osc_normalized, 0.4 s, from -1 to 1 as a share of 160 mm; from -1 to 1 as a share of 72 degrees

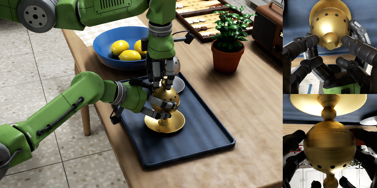R 495 59 91, 82 29 -50, -33 94 0, 71, tips 19 -43 146, 18 43 147, -18 44 146, -18 -44 146. L 489 64 158, 0 0 -100, 0 -100 0, 31, tips 19 24 147, 18 -23 147, -18 -19 146, -18 18 145. Camera 267 -811 754, 16 80 -58, 98 -20 -1

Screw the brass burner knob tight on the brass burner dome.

[0.000, 0.000, 0.000, 0.000, 0.000, 0.000, -0.11, 0.000, 0.000, 0.000, 0.000, 0.000, 0.000, 0.000, 0.000, 0.000, 0.000, 0.000, 0.000, 0.043, -0.084, -0.005, 0.003, 0.004, 0.671, 0.50, 0.000, 0.000, 0.000, 0.000, 0.000, 0.000, 0.000, 0.000, 0.000, 0.000, 0.009, -0.001]
